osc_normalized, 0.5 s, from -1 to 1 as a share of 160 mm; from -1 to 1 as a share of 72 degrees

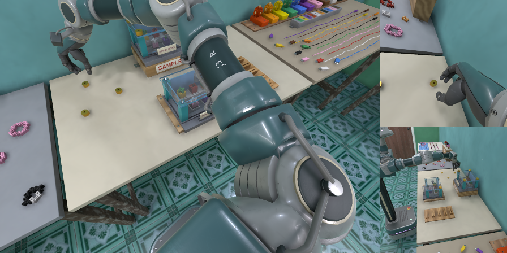R 746 -73 69, -1 1 -100, 79 61 0, 33, tips 14 23 124, 24 71 125, 6 71 126, -10 40 66, -21 39 60. Base. Head -41 57. Camera 108 -48 454, 41 -36 -84, -65 -76 0

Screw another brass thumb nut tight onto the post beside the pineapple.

[0.015, -0.003, -0.088, 0.000, 0.002, -0.031, 0.31, 0.000, 0.000, 0.000, 0.000, 0.000, 0.000, 0.000, 0.000, 0.000, 0.000, 0.000, 0.000, 0.000, 0.000, 0.000, 0.000, 0.000, 0.000, 0.000, 0.000]
